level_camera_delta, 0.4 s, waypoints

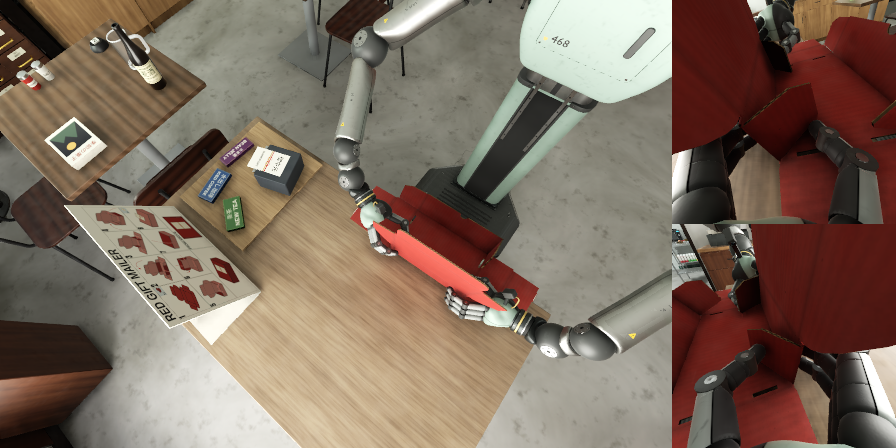R 124 846 260, 54 31 -78, -82 -1 -57, 37, tips 0 -31 145, 23 23 146, 0 24 146, -23 23 146. L 283 867 147, -74 33 59, 67 30 68, 58, tips 0 38 145, 23 -38 147, 0 -38 146, -23 -38 146. Base. Camera 894, -6 93 36, 100 6 0

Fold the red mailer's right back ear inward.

R508502497500500500496t500499500i500493500m500494500r500492500 L500513502497499501510t500510501i500502499m500500500r500500500 B500500500
